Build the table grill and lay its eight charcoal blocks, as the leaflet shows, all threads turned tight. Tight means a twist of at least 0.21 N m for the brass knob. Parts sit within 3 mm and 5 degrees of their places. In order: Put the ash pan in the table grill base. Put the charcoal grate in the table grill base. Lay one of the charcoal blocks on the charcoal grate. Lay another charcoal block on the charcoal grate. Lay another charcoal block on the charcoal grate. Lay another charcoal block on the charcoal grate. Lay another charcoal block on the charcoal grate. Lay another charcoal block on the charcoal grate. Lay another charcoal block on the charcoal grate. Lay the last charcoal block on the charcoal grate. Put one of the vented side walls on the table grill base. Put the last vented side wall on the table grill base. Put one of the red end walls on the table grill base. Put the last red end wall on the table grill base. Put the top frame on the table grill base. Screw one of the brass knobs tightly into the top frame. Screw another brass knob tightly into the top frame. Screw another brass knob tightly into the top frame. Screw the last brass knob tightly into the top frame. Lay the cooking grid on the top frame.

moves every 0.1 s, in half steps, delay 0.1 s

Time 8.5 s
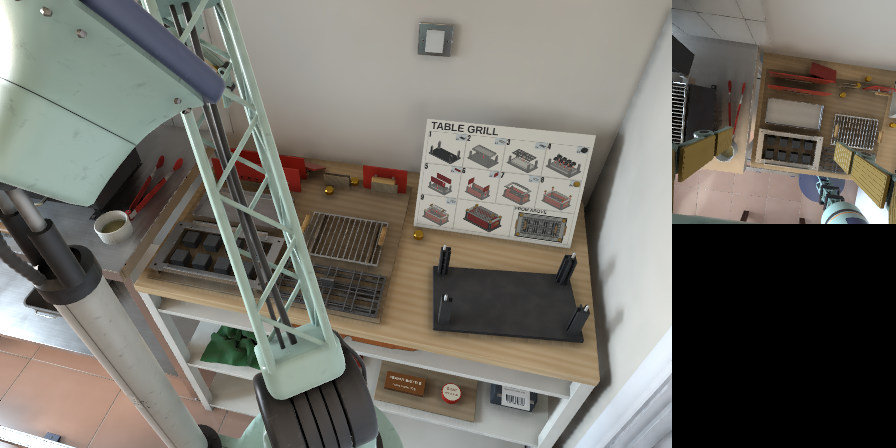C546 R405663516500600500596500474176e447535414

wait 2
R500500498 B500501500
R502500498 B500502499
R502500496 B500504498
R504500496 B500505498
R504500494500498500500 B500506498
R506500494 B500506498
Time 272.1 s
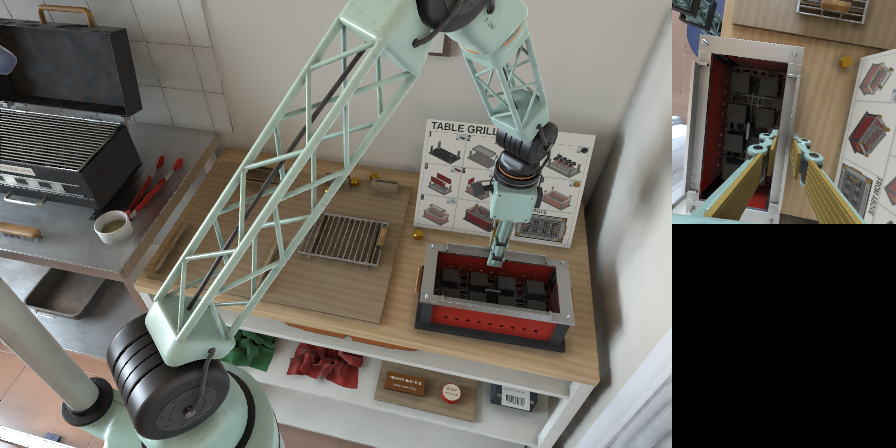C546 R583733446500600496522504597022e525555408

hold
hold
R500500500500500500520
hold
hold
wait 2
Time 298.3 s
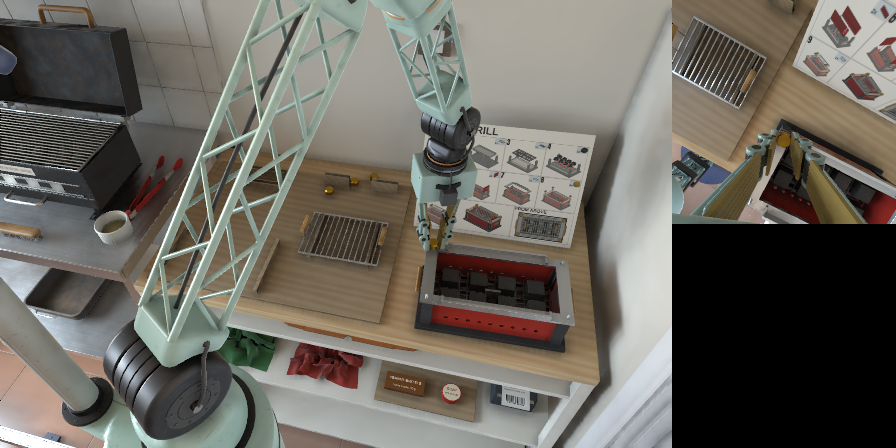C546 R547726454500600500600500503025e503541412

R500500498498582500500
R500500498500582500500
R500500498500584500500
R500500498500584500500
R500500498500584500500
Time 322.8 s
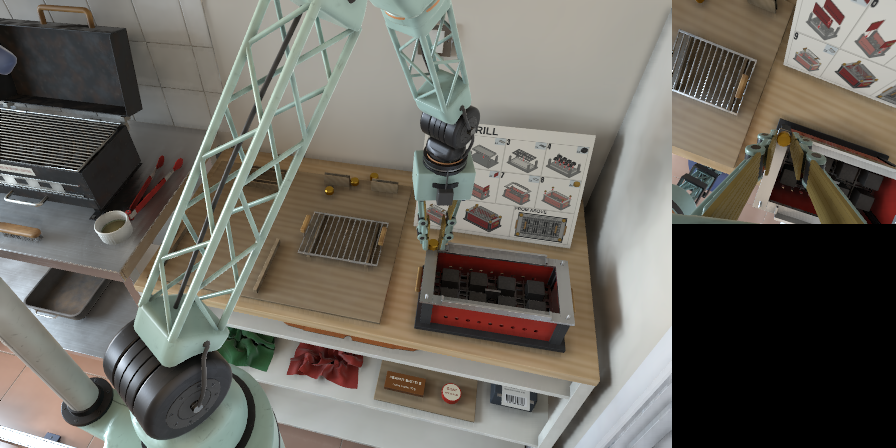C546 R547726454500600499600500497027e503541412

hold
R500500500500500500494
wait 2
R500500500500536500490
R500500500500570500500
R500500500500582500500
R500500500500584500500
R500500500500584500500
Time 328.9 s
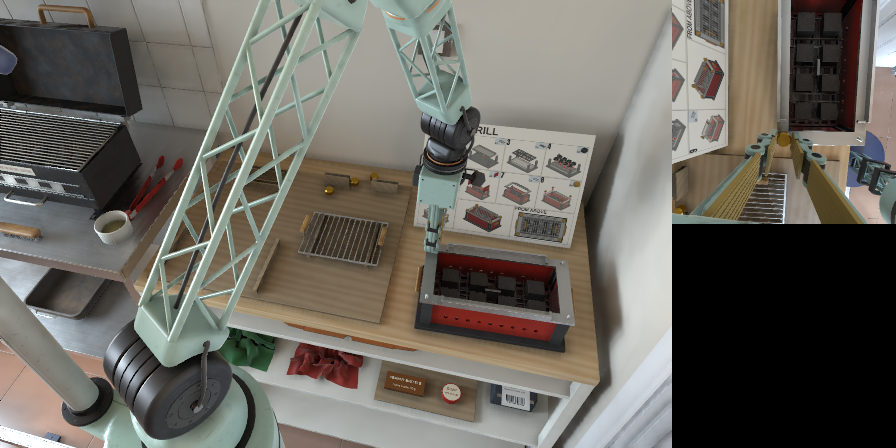C546 R547726454500600500459500409027e503541412

R500500498498582500500
R500500498498578500500
R500500498500572500500
R500500498500568500500
R498500498500568500500
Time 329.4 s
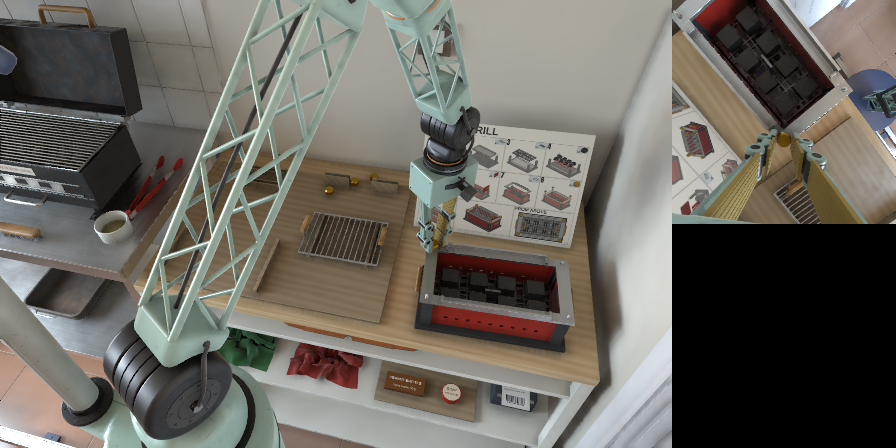C546 R547726454500600500410500457028e503541412

R498500500498568500500
R498500500498566500500
R498500500500566500500
R500500498500566500500
R500500498500566502500
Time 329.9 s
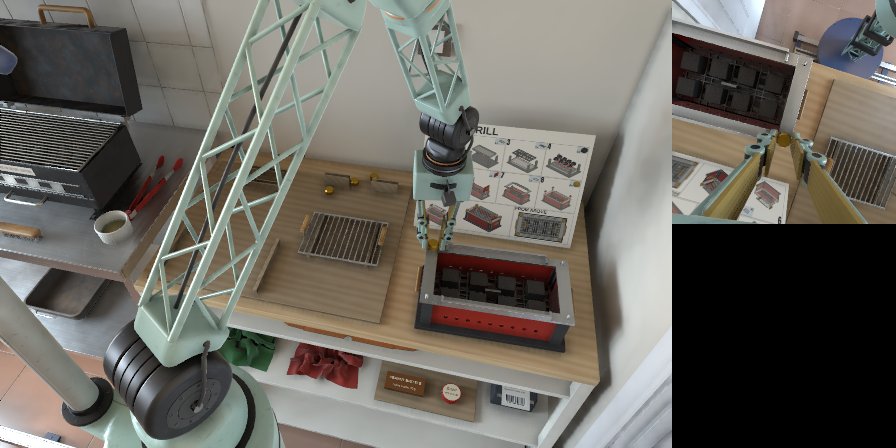C546 R547726454500600500401500516028e503541412

R500500500500562502510
R500500502500540500508
hold
hold
hold
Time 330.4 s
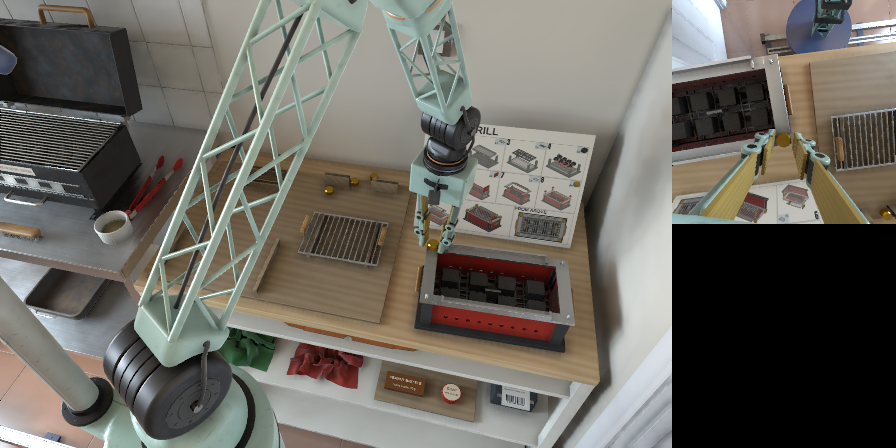C546 R547726454499600500414500550036e503541412

hold
R500484500
R498470504500498500504
R490466520500488500500
R479474544500476500500
R469482568500458500500
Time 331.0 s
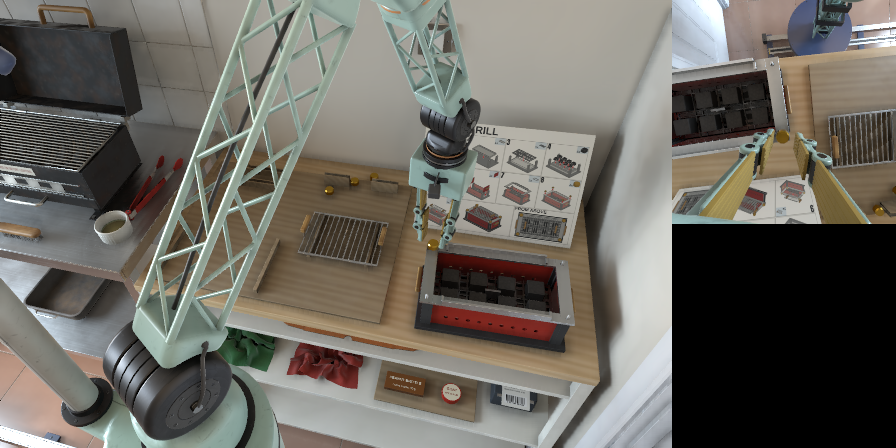C546 R546721455500600500412500547040e500538410

R461488581500444500500
R459496589500436500500
R457498593500432500500
R459498591502432502500
R457502589502432502500
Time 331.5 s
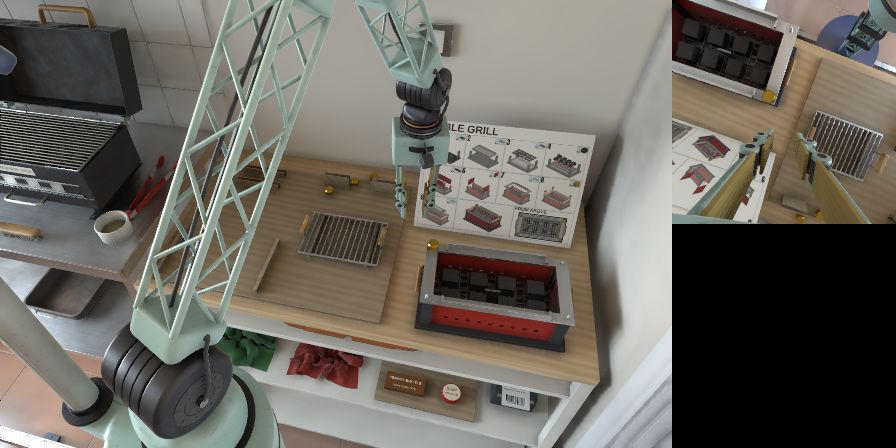C546 R536718476501600499400501498040e491540421

R459506589504432502500
R457508591504432502500
R459510591504432502500
R459512591504432502500
R459516591504432502500
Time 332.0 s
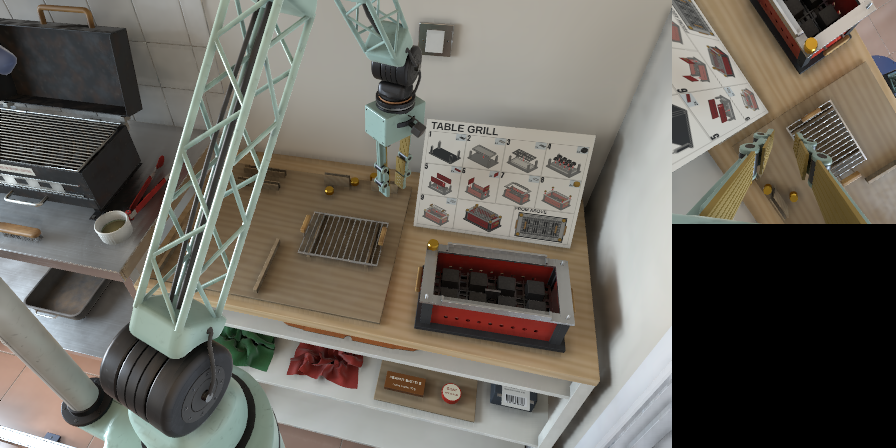C546 R524720501500600498421499439040e484546435

R457520591504432502500
R457526593504432500500
R457530593504434500500
R455540595504436502500
R457552595504438502500
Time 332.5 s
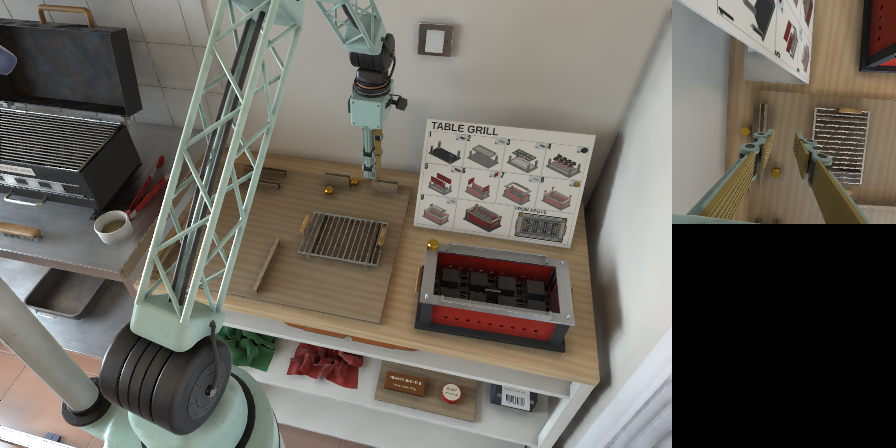C546 R513725525500600498473498404040e478557451

R465564578504454500500
R475570556504474500500
R488562530506488500500
R496552512
R500532500
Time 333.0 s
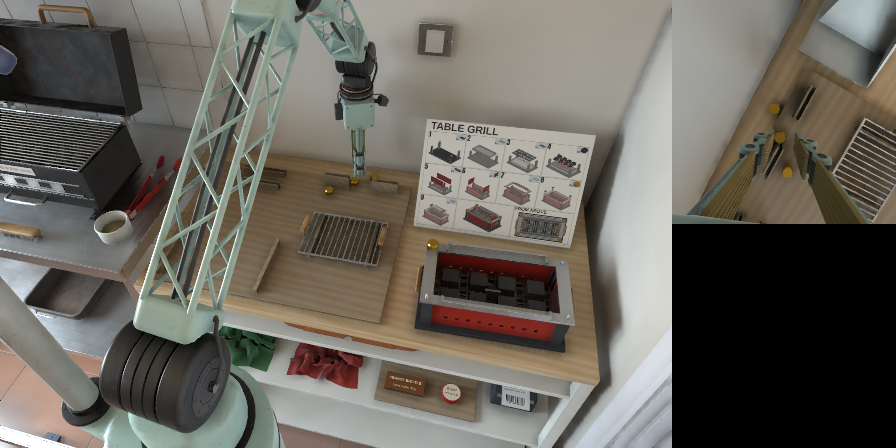C546 R504741543500600497509497400040e475574466

R502522500
R502510500
hold
hold
hold
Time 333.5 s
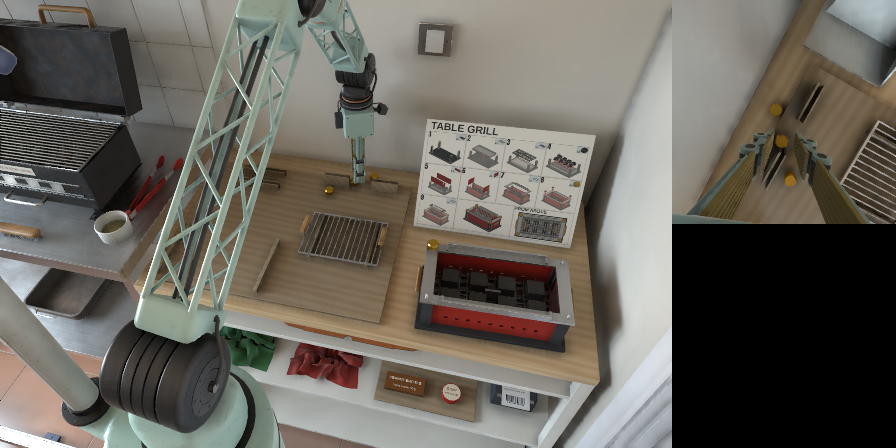C546 R504746543500600500509500400040e476576467

R488508502
R478516504
R482524504
R494528500
R500524500
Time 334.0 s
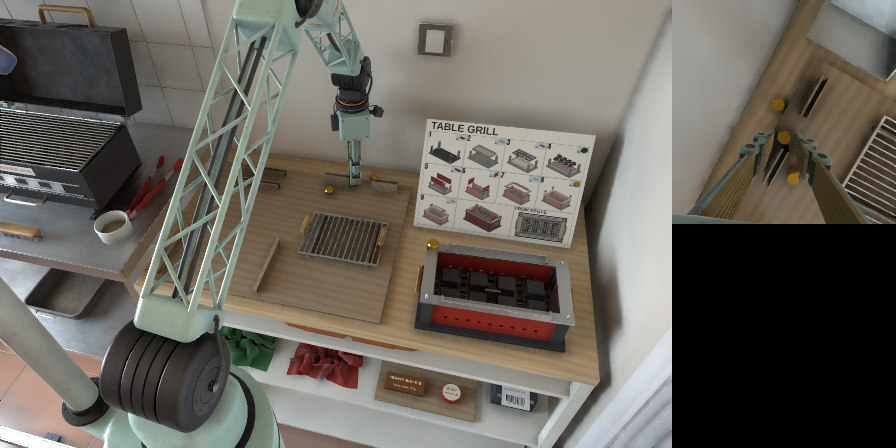C546 R501749544500600500509500400040e474577469

R500518500
hold
hold
hold
R500500500500500500460
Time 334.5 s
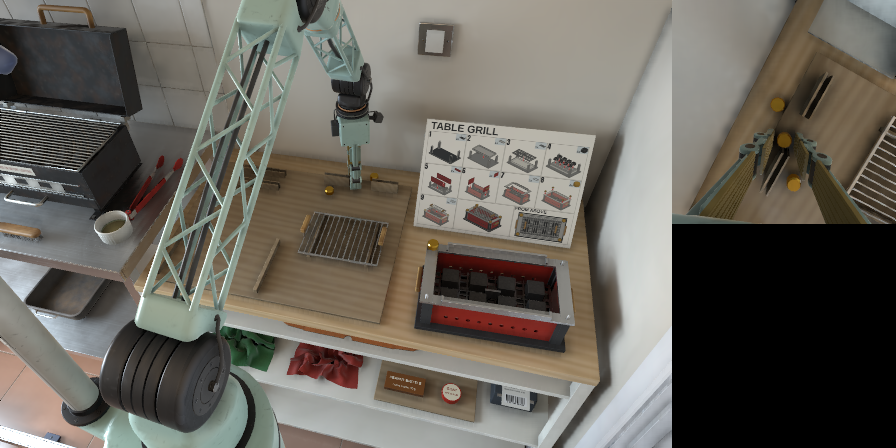C546 R501753544500600500509500400040e475580470

hold
hold
hold
hold
hold
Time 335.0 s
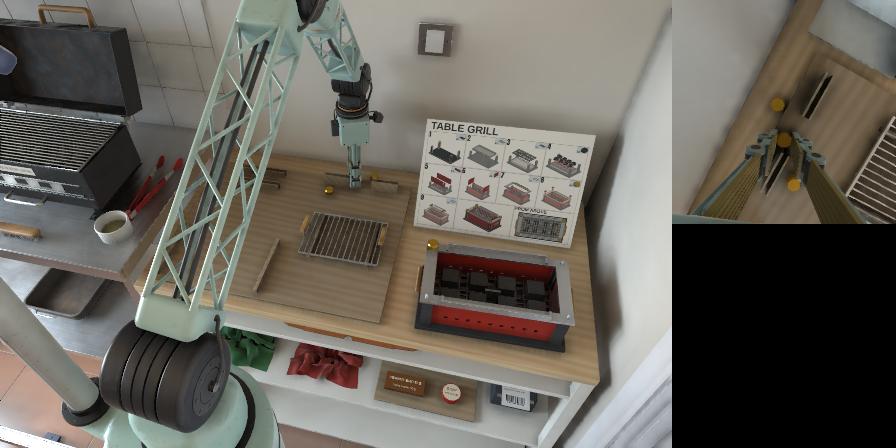C546 R501753544500600500509500400027e475580470

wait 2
R500474500
R500446498
R502414488500496500500
R508404474500486500500
R515404444498464502500
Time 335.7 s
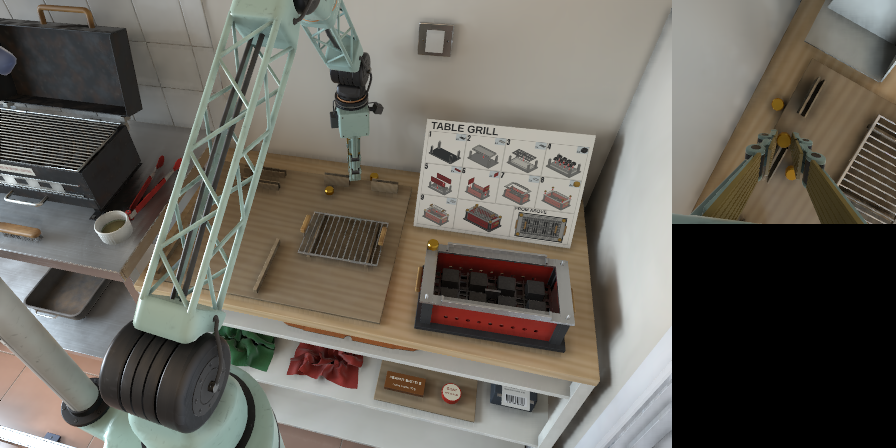C546 R501743543501600501510501401026e473573466

R519418418496444502500
R523438406496432502500
R523452406496428500500
R525464406494428500500
R523470408494428500500
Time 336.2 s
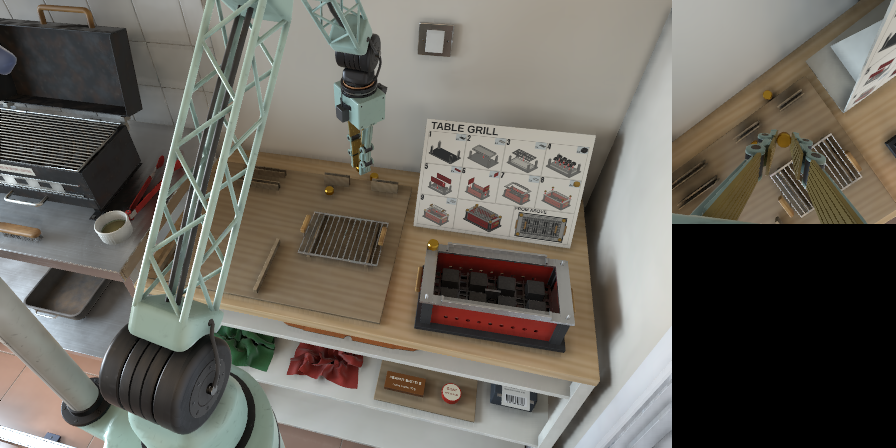C546 R506723523500600502557502418026e474552447

R523476408494426500500
R521480408496426500500
R521482410496426500500
R521484408496426500500
R523486412496428500500
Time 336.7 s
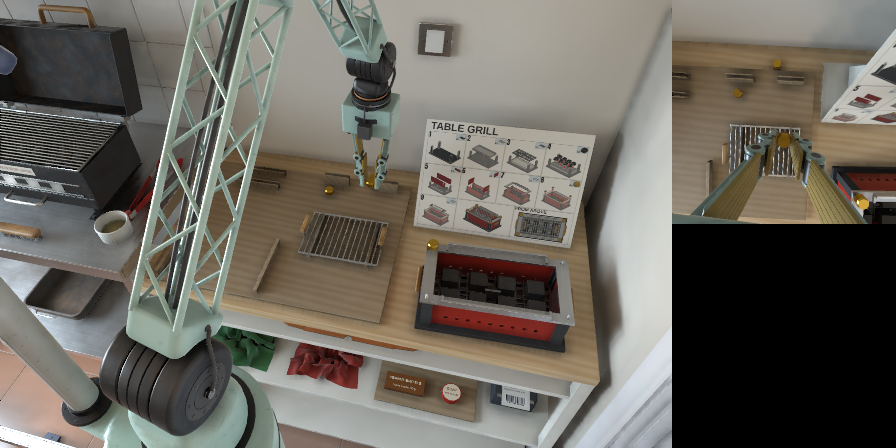C546 R512716499500600502596501472026e477541431

R523490412496430498500
R521492414496430498500
R521494414496430498500
R521494414496430500500
R521496414496430500500
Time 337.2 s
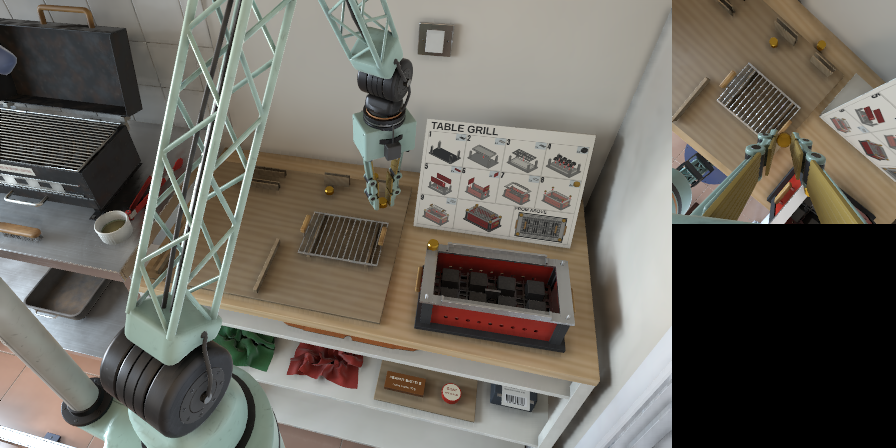C546 R518713476500600502593499537026e480533417

R521496412496432500500
R521498414496432498500
R521500414496432498500
R521502416496434498500
R521504414496434500500
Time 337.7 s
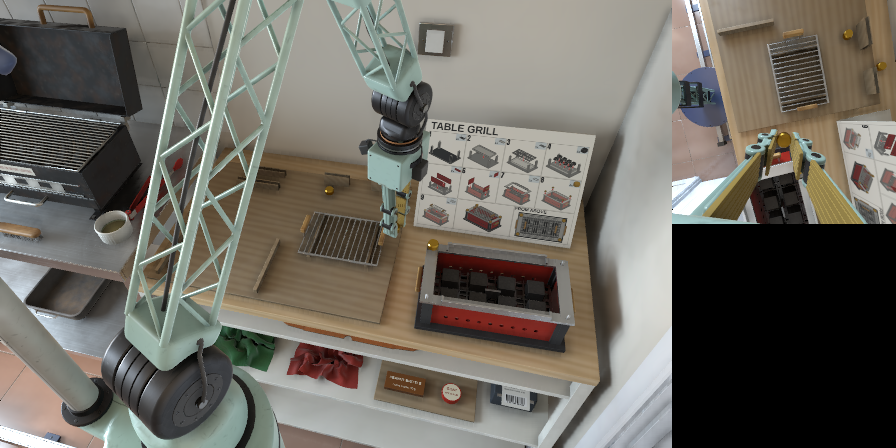C546 R524713453500600502552499586026e483528405

R521504412496434500500
R523508412496436498500
R521512412496438498500
R521514414496442498500
R521518420496448498500
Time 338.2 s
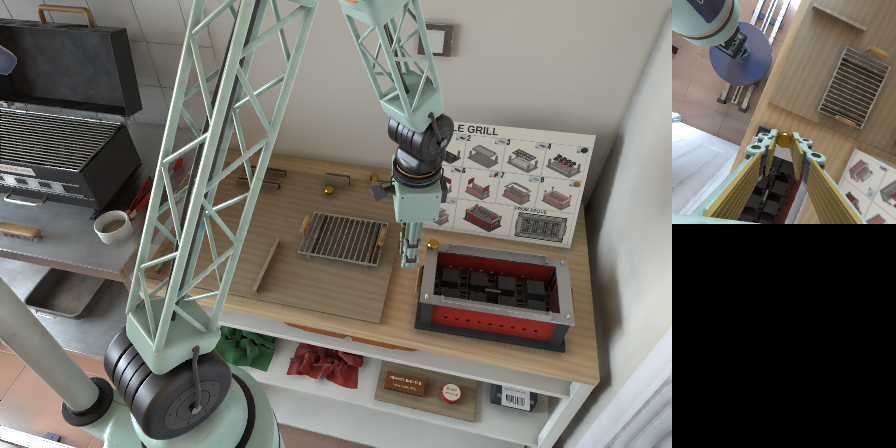C546 R529714430499600502494498600026e489525393

R515520436496466498500
R511522456496482498500
R506518476496492500500
R504514490
R502508498
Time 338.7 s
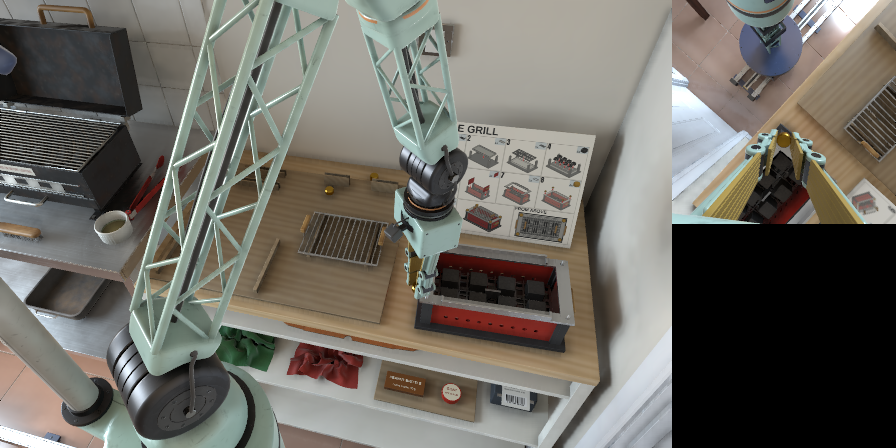C546 R533719416500600501466499594026e495526388

R500504500
hold
hold
hold
hold
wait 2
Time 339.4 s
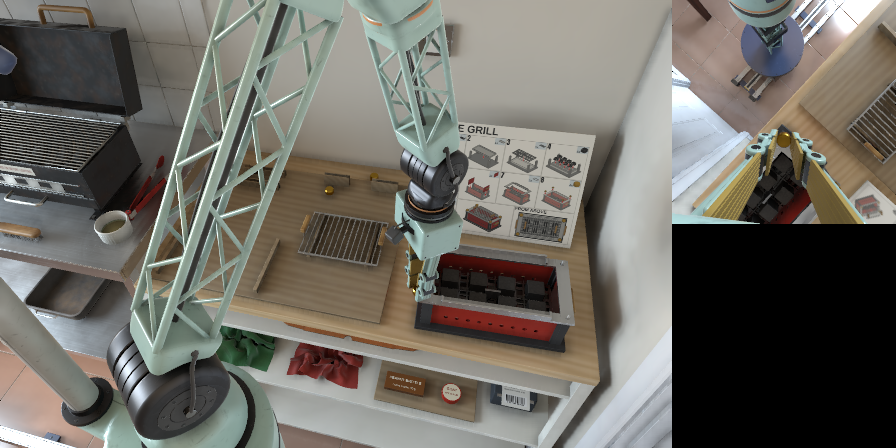C546 R533720415500600500466500594026e496527389

hold
R512504504
R522508506
R524510508500500500500
R518510506
R512510506
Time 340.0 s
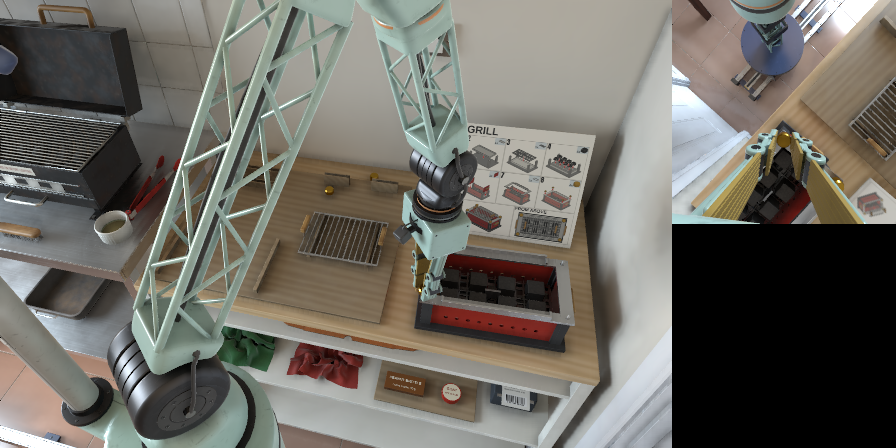C546 R537722417499600500466500594026e499529390

R508510504
hold
R500500500500500498500
hold
hold
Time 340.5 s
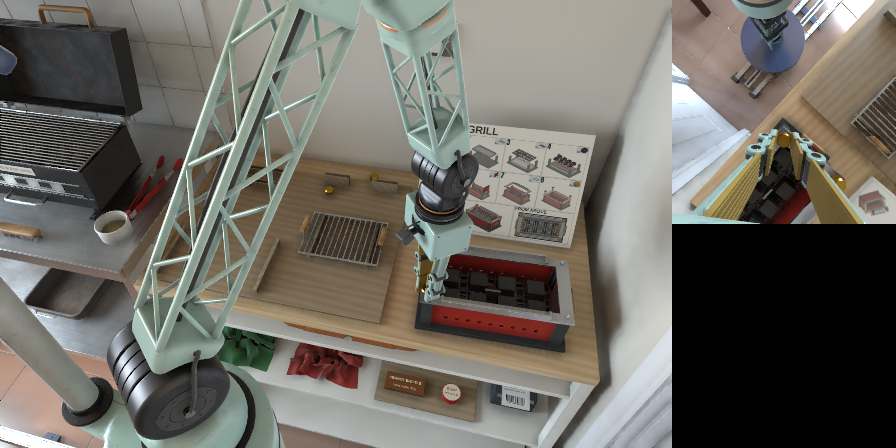C546 R538723417500600500466500594026e501530391

hold
R500502500
R500504500
R500506500
R500506500
R500506500
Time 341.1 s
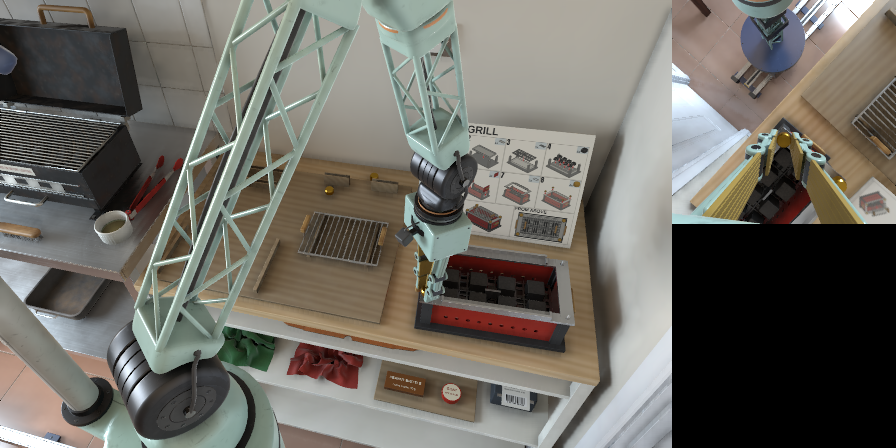C546 R538724417500600500466500594026e501530392

R500506500
R500506500
R500506500
R500506500
R500506500
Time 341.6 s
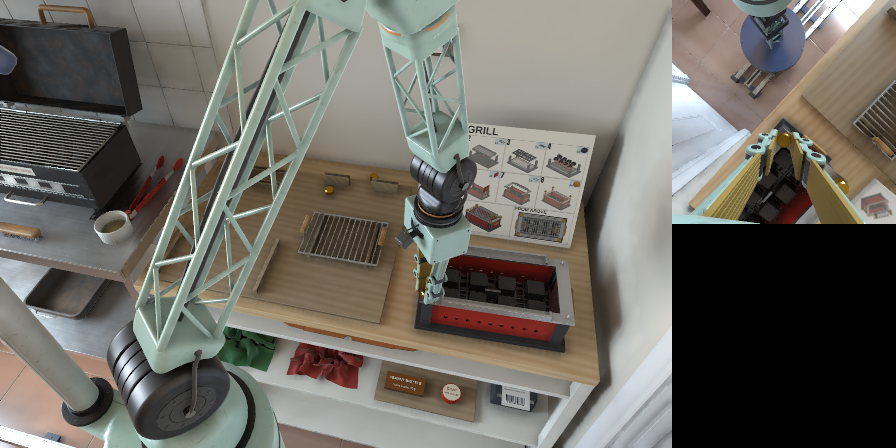C546 R538726417500600500466500594026e502531393

R500500500
hold
hold
hold
hold
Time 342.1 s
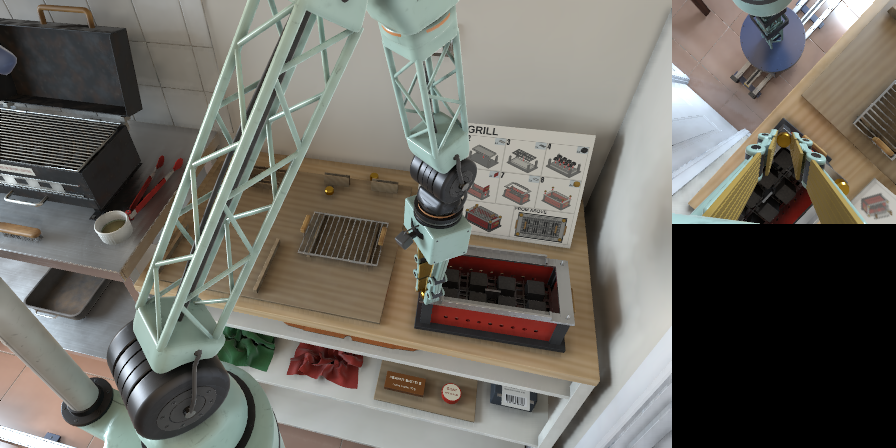C546 R538726417500600500466500594026e503532393

hold
R500500500500534500500
R500500500500568500500
R500500500500582500500
R500500500500582500500
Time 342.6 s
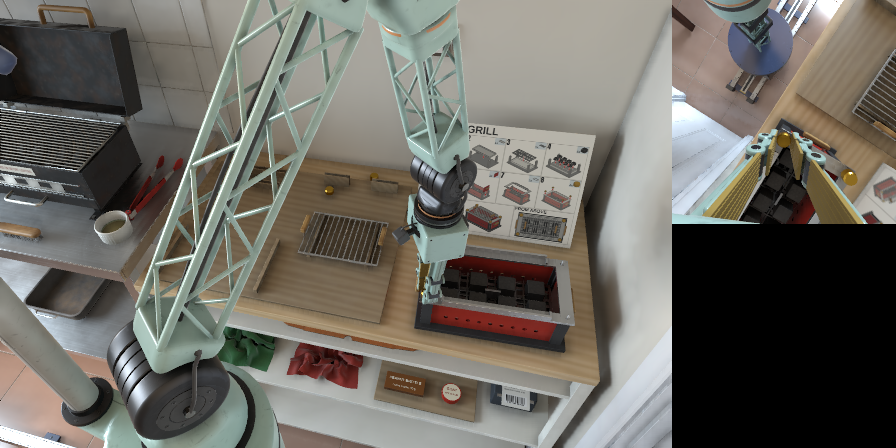C546 R538726417500600500490500600026e503532393

R500500500500582500500
R500500500500582500500
R500500500500582500500
R500500500500582500500
R500500500500582500500
